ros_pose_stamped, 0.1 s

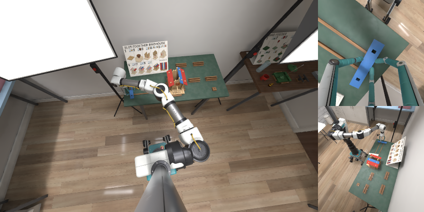R 669 160 35, 0 -3 -100, 1 100 -3, 33, tips 0 -33 199, 16 10 198, -13 10 198. Base. Camera 101 -12 997, 35 -8 -93, -21 -98 0
pose: {position: {x: 0.6692, y: 0.1600, z: 0.0346}, orientation: {x: 0.005, y: 1.000, z: -0.013, w: 0.001}}
gripper: {position: 0.0333}
thumb: {thumb_x: 0.0000, thumb_y: -0.0334, thumb_z: 0.1990}
index: {index_x: 0.0163, index_y: 0.0102, index_z: 0.1976}
middle: {middle_x: -0.0128, middle_y: 0.0104, middle_z: 0.1976}
base: {forward: 0.0000, left: 0.0000, turn_left: 0.000}

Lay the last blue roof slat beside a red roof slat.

pose: {position: {x: 0.6674, y: 0.1021, z: 0.0595}, orientation: {x: 0.013, y: 0.999, z: -0.048, w: -0.003}}
gripper: {position: 0.0180}
thumb: {thumb_x: 0.0000, thumb_y: -0.0192, thumb_z: 0.1966}
index: {index_x: 0.0187, index_y: 0.0030, index_z: 0.1972}
middle: {middle_x: -0.0131, middle_y: -0.0006, middle_z: 0.1959}
base: {forward: 0.0000, left: 0.0001, turn_left: 0.000}
